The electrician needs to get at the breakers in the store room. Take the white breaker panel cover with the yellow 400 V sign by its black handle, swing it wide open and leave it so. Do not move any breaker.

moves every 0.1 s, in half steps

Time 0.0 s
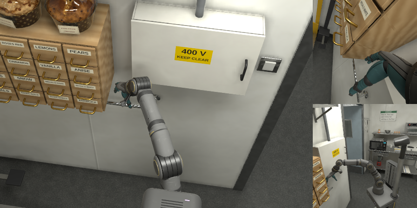C554 R476846511500600500441500581080t513490603i518589604m503590605e517813419

hold
R512494500500496500500t500506501i500494501m500494500
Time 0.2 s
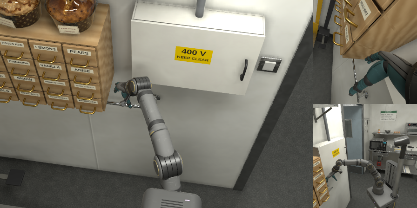C554 R476846511500600500441500581080t513490603i518589604m503590605e517813419

R531486496498492498500t500511501i500489501m500488500
R556472492498484498500t500511501i500488501m500488500
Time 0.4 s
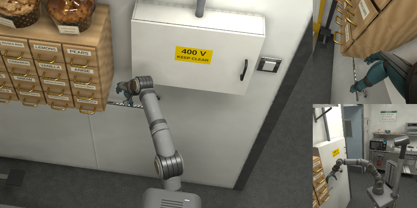C554 R479845511501600500438501579071t513497605i518581606m503582605e518813418

R579462487501478496500t500512500i500489500m500488500
R597452483506474497500t500505500i500498500m500499500
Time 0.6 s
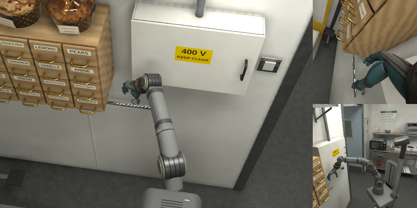C554 R487841509502600500433501574059t513503605i518575606m503575605e520813418

R610448481511472495500t501520499i500488500m500493499
R616446480517472496500t500503500i500497500m500496500
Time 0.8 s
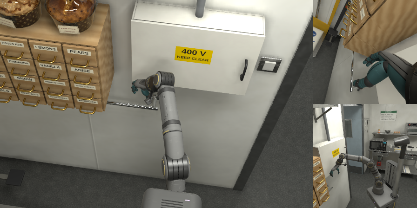C554 R497836508503600505426499567049t513511605i518571606m503574605e523812416

R616446480521472495500t500502500i500497500m500495500
R614446480525474493500
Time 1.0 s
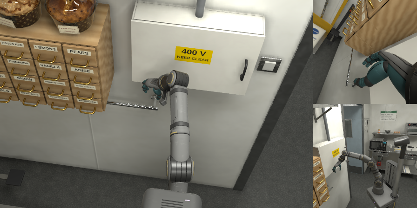C554 R508831506503599512420495560048t513510605i518570606m503571605e526811414

R612448479530478490500
R612450479534482489500t500499500
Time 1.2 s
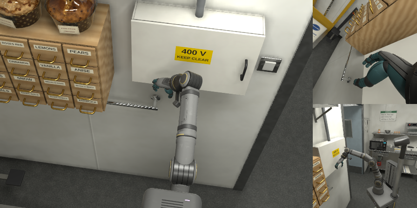C554 R519826504505597523416492554049t513509605i518570606m503571605e529810411

R610452477538484487500
R610452477540486485500
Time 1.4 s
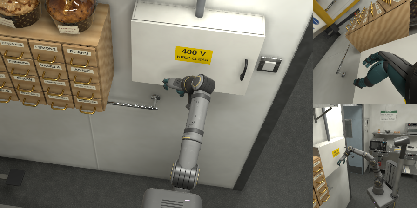C554 R529821503507593535413488548049t513509605i518570606m503571605e530809407

R610450477543490484500
R610450477545494482500
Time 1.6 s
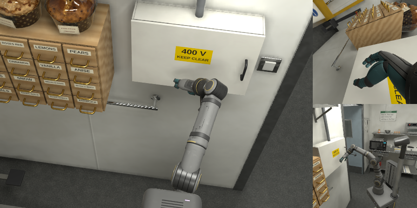C554 R540816501510587548411486544049t513509605i518570606m503571605e531808404

R611450475545496478500
R613450473546500476500
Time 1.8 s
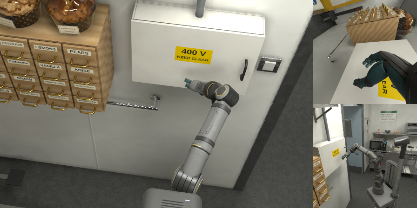C554 R550811499515578561410486541049t513509605i518570606m503571605e531807401

R617450474546504472500
R617450474547506470500
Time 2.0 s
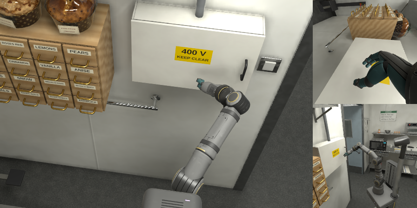C554 R562806496523566571409488540049t513509605i518570606m503571605e532807398

R616454476545508468500
R609462485541508469500
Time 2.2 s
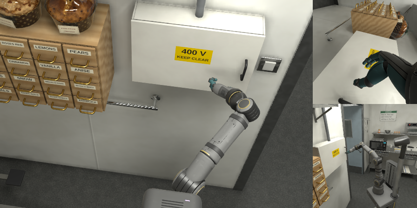C554 R573801494530553579409491541049t513509605i518570606m503571605e532807397

R598472495535506468500
R576484509526504473500
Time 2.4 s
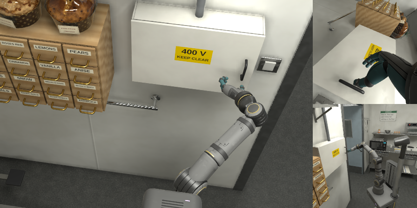C554 R582799494536541584409495541049t513509605i518570606m503571605e534807398

R554496522519500478500
R529502522510498487500
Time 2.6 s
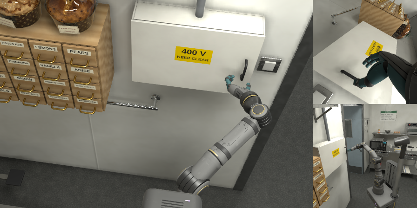C554 R587798496538534586409499541049t513509605i518570606m503571605e536808400

hold
hold
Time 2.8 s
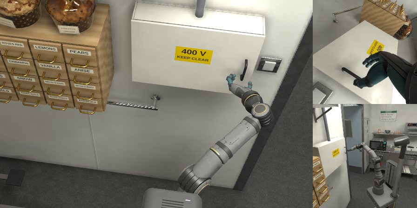C554 R588798497538533586409500541049t513509605i518570606m503571605e537808401

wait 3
R497500504
R497498506
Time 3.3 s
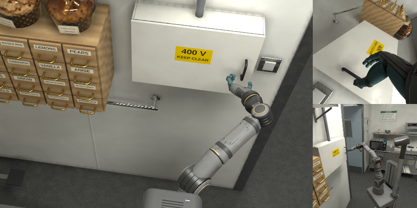C554 R587798497538533586409500541049t513509605i518570606m503571605e537808401

hold
hold
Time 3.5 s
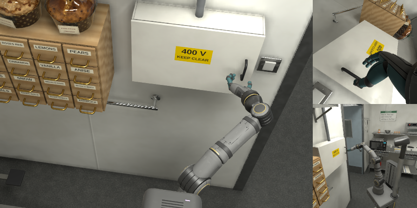C554 R587798497538533586409500541049t513509605i518570606m503571605e537808401

R498500502
hold
Ri500501500
R503502510500500498500t500504500i500496500m500495500
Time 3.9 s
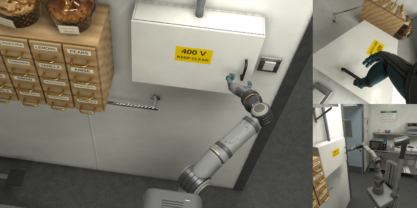C554 R587798498538533586409500541049t513509605i518571606m503571605e537808401

R509506523
R515510538t500504500m500495500
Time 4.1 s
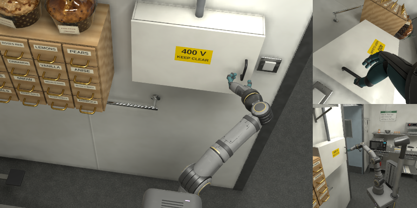C554 R588799500539532586409500541043t513511605i518567606m504567605e538809402

R518512547t500504500i500495500m500495500
R518514547t500504500i500495500m500495500
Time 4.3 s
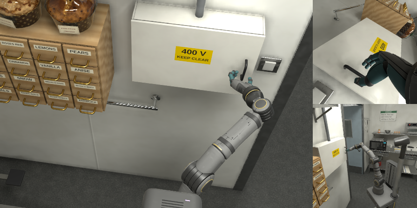C554 R590800504539532586409500541039t513513605i518565606m504564605e541810406

R516514543t500504500i500494500m500495500
R513510534t500504500i500493500m500495500
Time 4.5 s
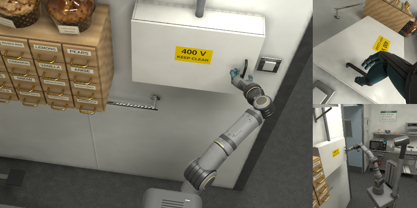C554 R592801508539532586409500541033t513515605i518562606m504561605e543812409

R509508525t500504500i500493500m500495500
R504504515t500505500i500493500m500495500
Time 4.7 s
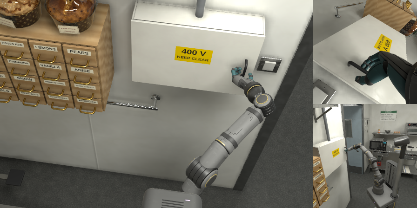C554 R593802510539532586409500541027t513518605i518557606m504558605e545813411

Rt499505500i500493500m500495500
Rt499505500i500493500m500495500
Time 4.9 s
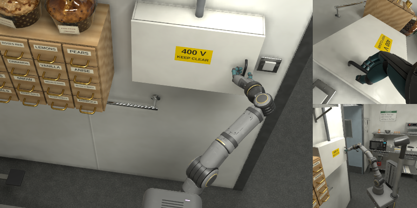C554 R593802510539532586409500541021t513520605i518553606m504555605e545813412

Rt500505500i500493500m500495500
Rt500505500i500493500m500495500
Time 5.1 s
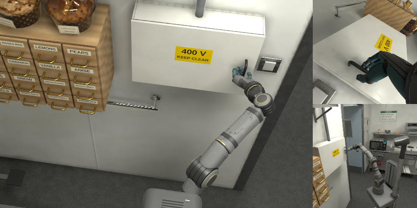C554 R593802510539532586409500541015t513523605i518549606m504552605e545813412

Rt500505500i500493500m500495500
Rt500506500i500493499m500495500
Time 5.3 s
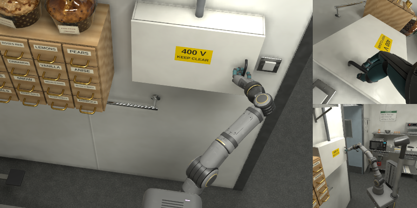C554 R593802510539532586409500541009t513526605i518546607m504549605e545813412

Rt500506500m500495500
R500500502t500506500i500497499m500495500
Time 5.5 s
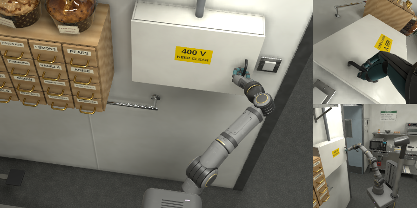C554 R593802511539532586409500541003t513529605i518545606m504547605e545813412

Rt500506500m500495500
Rt500506500m500496500
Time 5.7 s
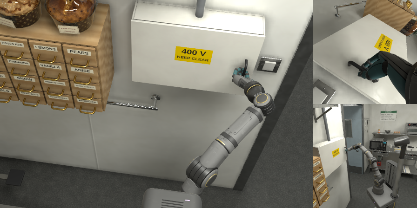C554 R593802511539532586409500541000t513532605i518545606m504544606e545813412

Rt501509496i499492497m500497498
Rt503524488i498481491m500493495
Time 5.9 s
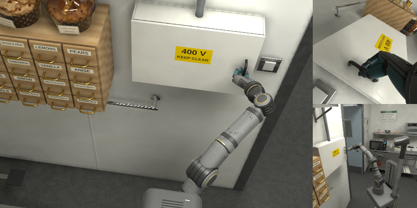C554 R593802511539532586409500541000t513534605i518544606m504542605e545813412

Rt506535476i497472483m501489492
R496500497500502500500t506536475i497471482m501490493
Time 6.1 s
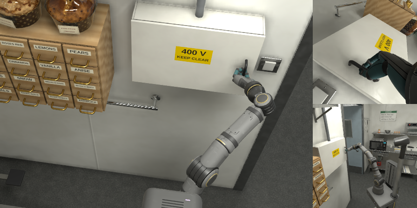C554 R593802511539532586409500541000t513537603i518543605m503537601e545814412

R495500489500504500500t506534476i497471482m501492495
R493500479498510500500t506533478
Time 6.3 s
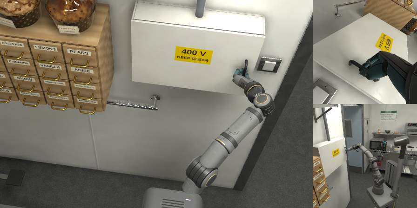C554 R593803510540532586409500543000t513538603i518543605m504537601e545813411

R491500466498516500500
R487502450496522501500t506532478
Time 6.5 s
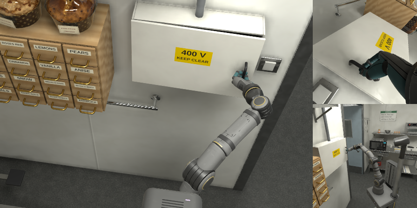C554 R593803507545533583412500547000t513538603i518543605m504536601e542811408

R485504437496528501500
R475504420496534501500
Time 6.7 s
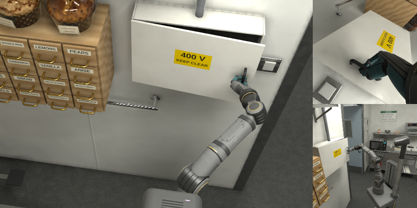C554 R591803500552534578417500556000t512540602i518542605m504537601e536808402

R463502402496540501500i496472482
R451502390495542503500t506530480
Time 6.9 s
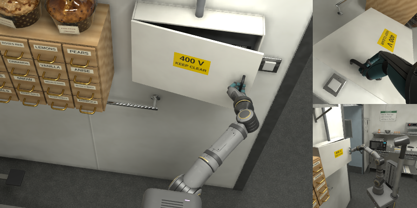C554 R588803490562535570425500566000t512540602i518542605m504537601e529806391

R443502389495542503500e403512383
R436502392496540501500e397528401
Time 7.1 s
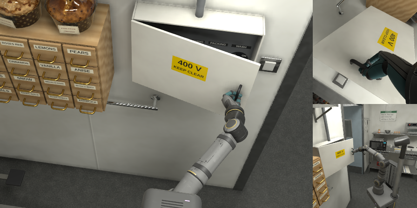C554 R583803479570536561435499576000t512540602i518541605m504537601e520807379

R432502396498538502500e388540420
R425502399498536502500i496472481
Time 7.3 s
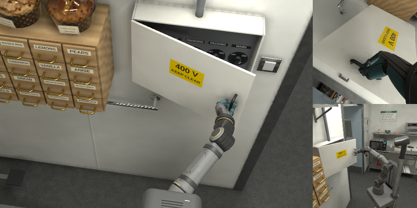C554 R576803469577536552444499583000t512540602i518541605m504537601e510810371

R421502402498534502500
R414502407498530500500t506529480
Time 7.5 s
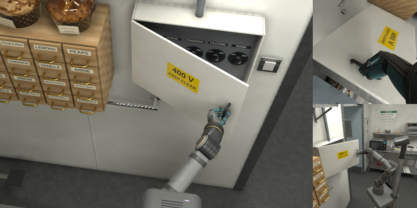C554 R569803459582536543454499589000t512540602i518541605m504537601e499816366

R409504413498528498500e388584478
R404502418498526498500e394592489
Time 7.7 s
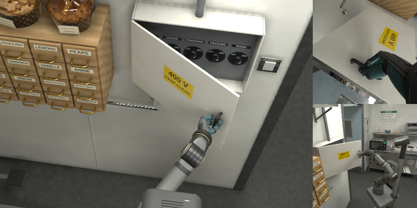C554 R560803451586535536462500592000t512540602i518539604m504537601e489824362

R398502423500524498500i496473482e408596497
R393502430500520498500m500493496e424598497
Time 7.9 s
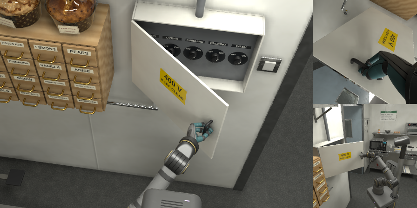C554 R551803443589534529469499595000t512540602i518539604m504537601e479833362

R390502436501516496500i496475483e437596499
R387500442499514494500m500494497e449590501
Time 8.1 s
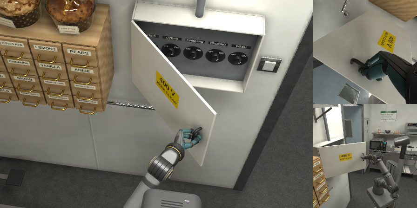C554 R541803437591532525474499597000t512540602i518539604m504537601e473842362

R382500447499512492500e461584503
R379500455501508492500e477572493
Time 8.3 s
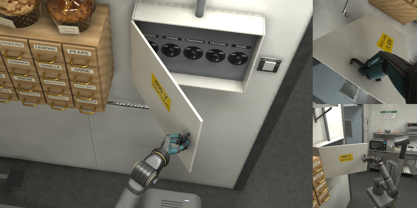C554 R530803431593529521478500598000t513540602i518539604m504537601e469850362

R380502461501506492500i496475483e508546457
R377500469501502490500e534522428
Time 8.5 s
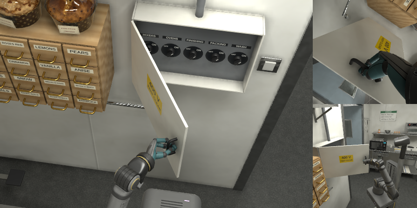C554 R519803428595527519481499598000t513540602i518538604m504537601e468856360

R374500474500500488500e542506429
R370500480502498486500e531502454
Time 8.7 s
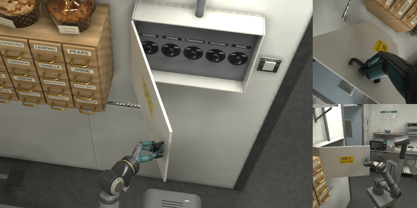C554 R507803425596522518481500598000t513540602i518538604m504537601e472857353

R368500488502494486500e520496474
R369500496502492484500e519484482
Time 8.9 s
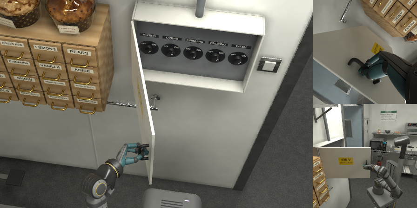C554 R495803424597517519481499598000t513540602i518538604m504537601e474857350

R368500502501488482500e518468490
R369500510502486482500e517462496
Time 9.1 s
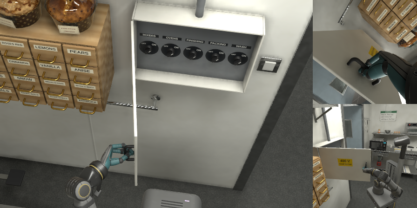C554 R483803424597511522478500597000t513540602i518539604m504537601e475855349

R371500516502484482500t506529481e511456508
R371500524505482480500e505452519
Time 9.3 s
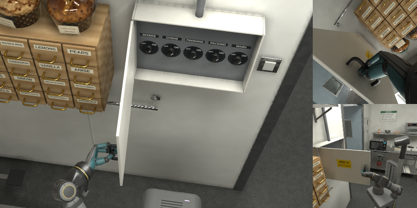C554 R471802426596505526474499596000t513540602i518539604m504537601e476851350

R373500531505478480500i496474482e496462530
R380500534505476480500
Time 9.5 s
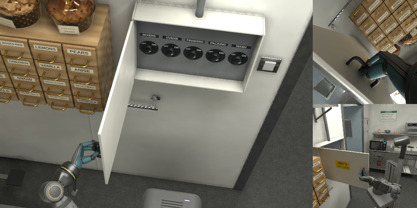C554 R459802429595498532467499595000t513540602i518539604m504537601e476847353

R392500535505476480500m500493496
R408498536504478482500
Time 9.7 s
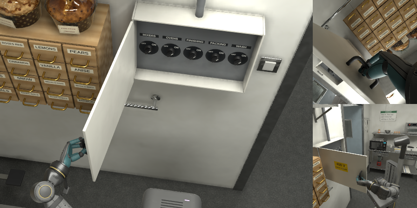C554 R450802432592492539461499592000t512541602i518539604m504537601e473846357

R423498532504480486500
R442498524504484488500
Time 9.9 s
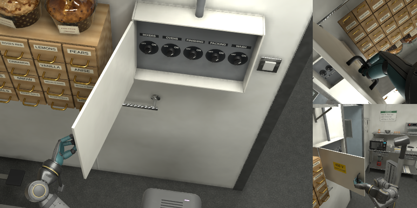C554 R443802435589487543456500590000t512541602i518538604m504537601e471846360

R459498517503488492500
R477500509
